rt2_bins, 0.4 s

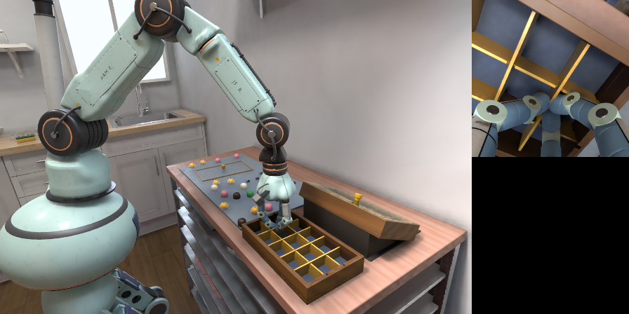R 374 -324 35, -1 -3 -100, 4 100 -3, 0, tips 0 -9 145, 5 4 145, -6 4 145. Base. Camera 28 -789 425, 44 84 -32, 87 -48 -8

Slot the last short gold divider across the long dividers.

0 128 128 128 128 128 128 241 128 108 139 150 142 145 105 141 145 128 128 128
